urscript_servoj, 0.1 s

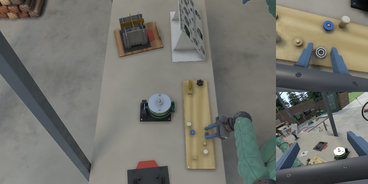R joints 34 26 -8 129 -103 65 -4, 688 -109 560, 44 89 -7, 89 -45 -12, 110. L joints 75 57 -122 123 6 -74 -63, 646 321 30, 69 22 -69, 31 -95 0, 41. Torso joints 861. Camera 589 1027 1484, 29 -48 -83, -92 -37 -10
servoj([0.5864, 0.4465, -0.1411, 2.2461, -1.7904, 1.1268, -0.0654]) # right
rq_move(0) # right
servoj([1.3116, 0.9908, -2.1227, 2.1411, 0.1131, -1.2859, -1.1063]) # left
rq_move(161) # left
set_torso([0.861])

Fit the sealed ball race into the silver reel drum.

servoj([0.5862, 0.4465, -0.1408, 2.2474, -1.7906, 1.1268, -0.0646]) # right
servoj([1.3071, 0.9896, -2.1229, 2.1376, 0.1082, -1.2840, -1.1028]) # left
